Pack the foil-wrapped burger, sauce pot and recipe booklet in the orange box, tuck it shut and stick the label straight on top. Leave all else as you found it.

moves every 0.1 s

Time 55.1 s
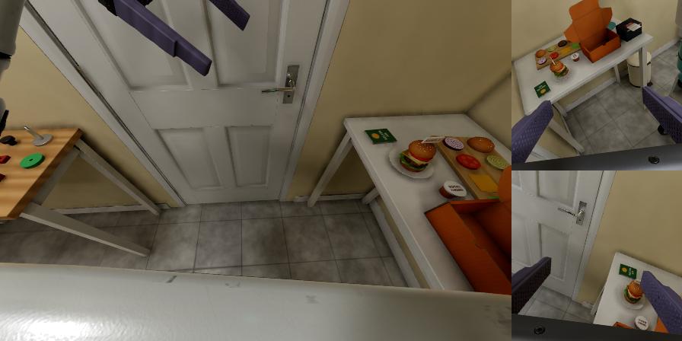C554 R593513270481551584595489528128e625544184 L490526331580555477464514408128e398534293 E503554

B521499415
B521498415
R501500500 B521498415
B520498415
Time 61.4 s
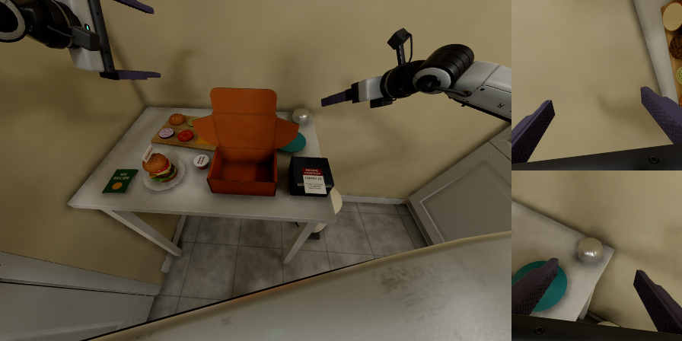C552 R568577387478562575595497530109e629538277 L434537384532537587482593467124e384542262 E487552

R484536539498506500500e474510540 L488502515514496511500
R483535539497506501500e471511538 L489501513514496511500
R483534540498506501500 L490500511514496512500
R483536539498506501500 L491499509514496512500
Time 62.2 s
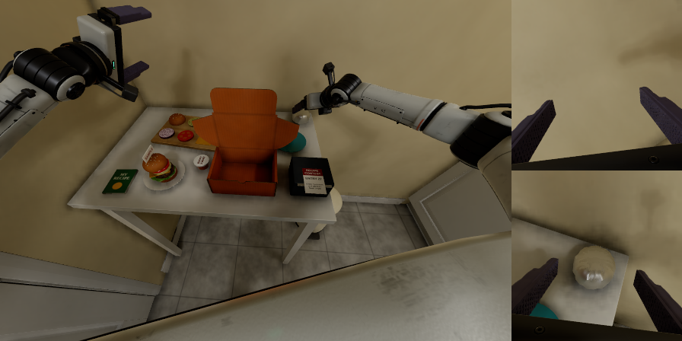C552 R555605418489568572599500515109e601549305 L425537392513505599450586502121e385555260 E487552

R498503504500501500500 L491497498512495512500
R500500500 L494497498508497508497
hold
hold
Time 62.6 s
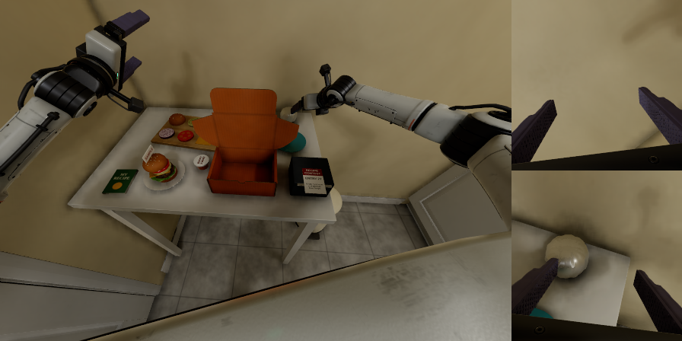C552 R554606419490568572599500514109e599550306 L422536391509495599439579509118e386562259 E487552

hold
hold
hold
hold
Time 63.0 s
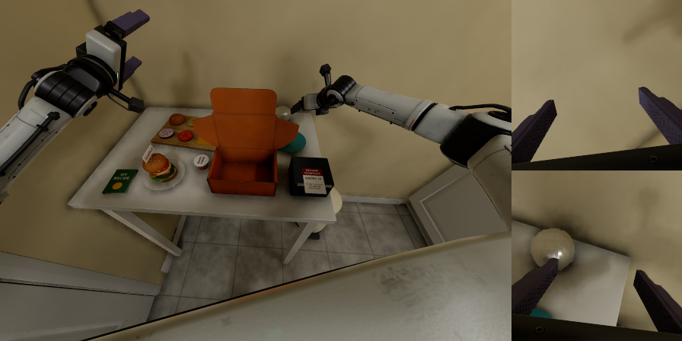C552 R554606419490568572599500514109e599550306 L422536391509495599439579509118e386562259 E487552

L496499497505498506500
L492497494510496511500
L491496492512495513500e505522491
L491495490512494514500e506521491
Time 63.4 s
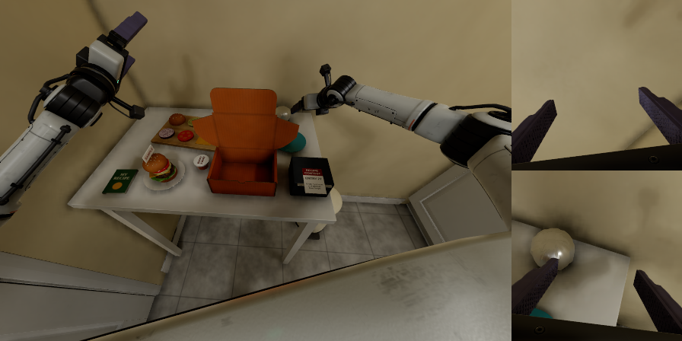C552 R554606419490568572599500514109e599550306 L420535389505484599429569515118e388568257 E487552

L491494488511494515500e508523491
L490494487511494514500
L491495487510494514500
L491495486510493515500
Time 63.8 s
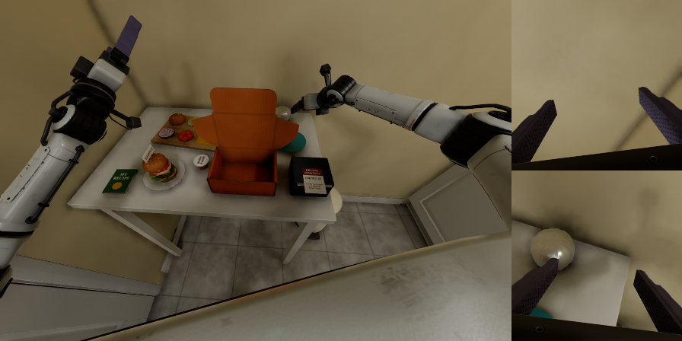C552 R554606419490568572599500514109e599550306 L416532384502470595414549517118e392578252 E487552

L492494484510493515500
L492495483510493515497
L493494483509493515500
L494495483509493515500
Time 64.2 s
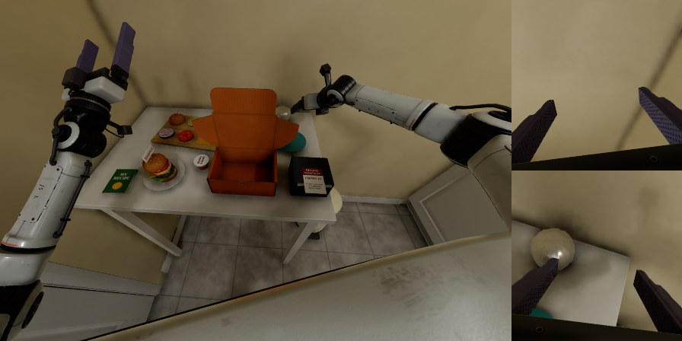C552 R554606419490568572599500514109e599550306 L412530376501457590404525513118e398588247 E487552

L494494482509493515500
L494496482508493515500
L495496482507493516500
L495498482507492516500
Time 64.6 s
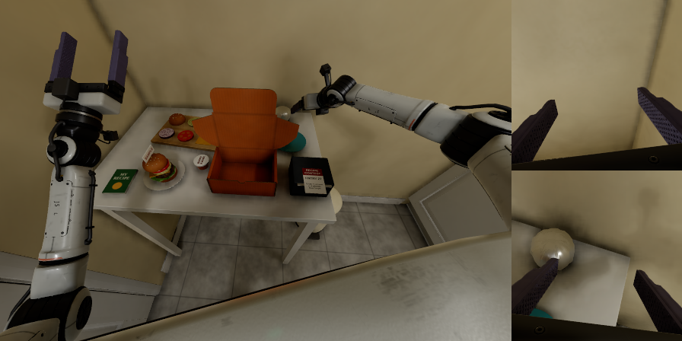C552 R554606419490568572599500514109e599550306 L410528369504447585400500505115e414599245 E487552

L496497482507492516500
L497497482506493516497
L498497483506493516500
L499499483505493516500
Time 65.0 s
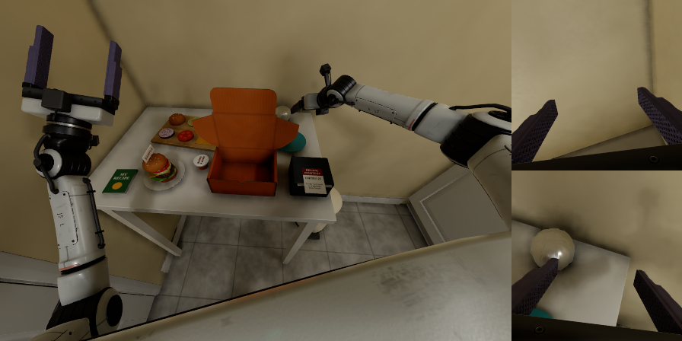C552 R554606419490568572599500514109e599550306 L408527361509441581403476493115e425603245 E487552

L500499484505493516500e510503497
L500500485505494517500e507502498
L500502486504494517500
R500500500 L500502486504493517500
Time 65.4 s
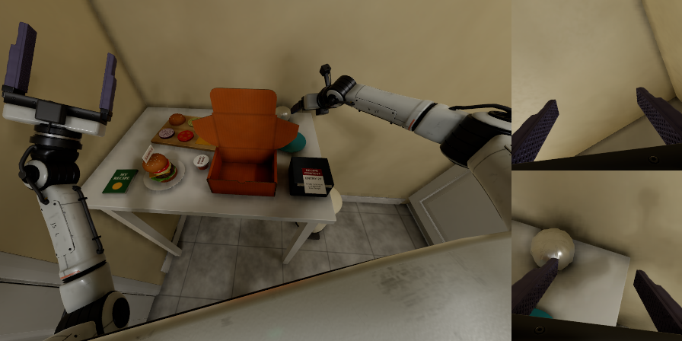C552 R554606419490568572599500514109e599550306 L408528354516439578414453481112e428605243 E487552

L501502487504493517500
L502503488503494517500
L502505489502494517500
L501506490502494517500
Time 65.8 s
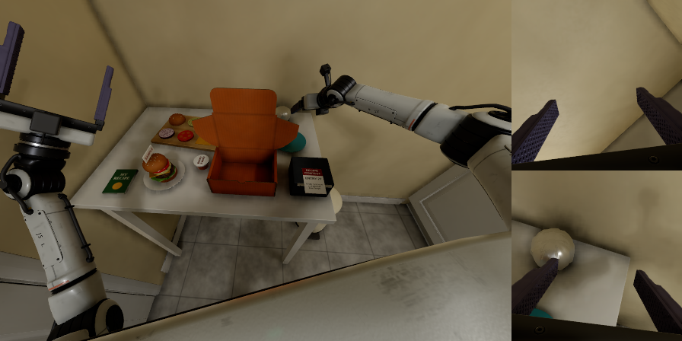C552 R554606419490568572599500514109e599550306 L409529349524441577431433470112e425606239 E487552

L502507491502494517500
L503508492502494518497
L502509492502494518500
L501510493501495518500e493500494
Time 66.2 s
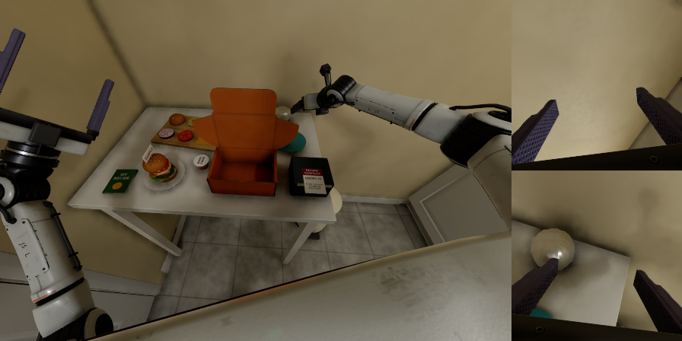C552 R554606419490568572599500514109e599550306 L410533345532446578455419463112e422606236 E487552

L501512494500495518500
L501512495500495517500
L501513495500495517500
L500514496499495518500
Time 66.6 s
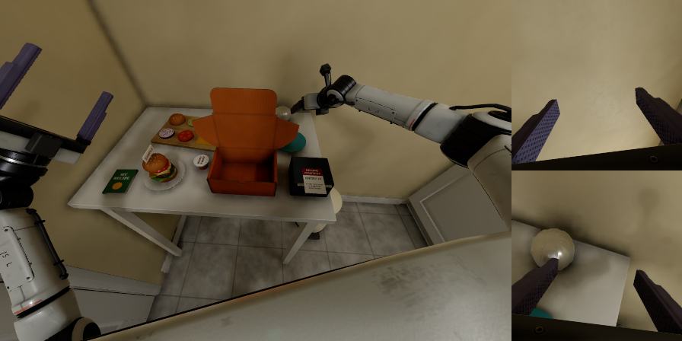C552 R554606419490568572599500514109e599550306 L410538342539456581481410460109e418606232 E487552

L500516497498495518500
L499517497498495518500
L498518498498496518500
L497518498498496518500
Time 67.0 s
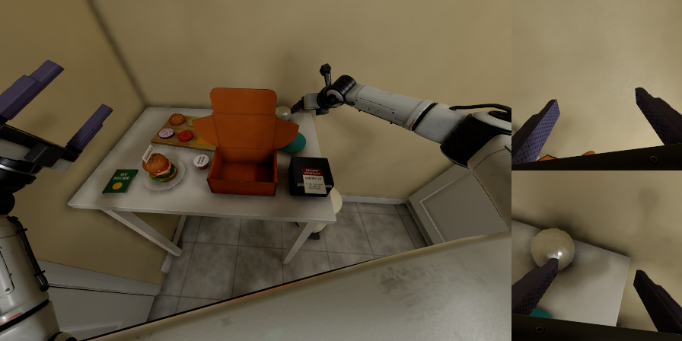C552 R554606419490568572599500514109e599550306 L410546341543470585509408463109e412605227 E487552

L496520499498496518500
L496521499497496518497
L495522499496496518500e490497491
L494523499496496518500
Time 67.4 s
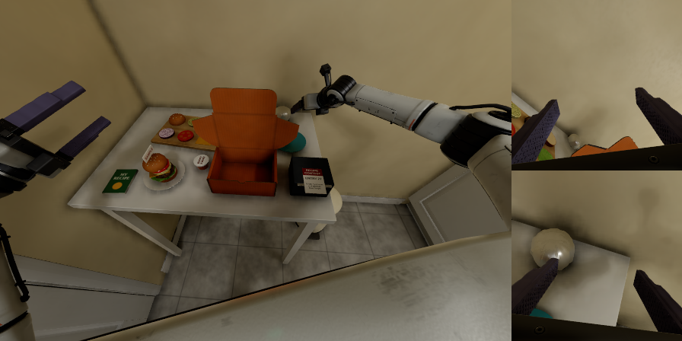C552 R554606419490568572599500514109e599550306 L408555340544486589537413468109e407603223 E487552

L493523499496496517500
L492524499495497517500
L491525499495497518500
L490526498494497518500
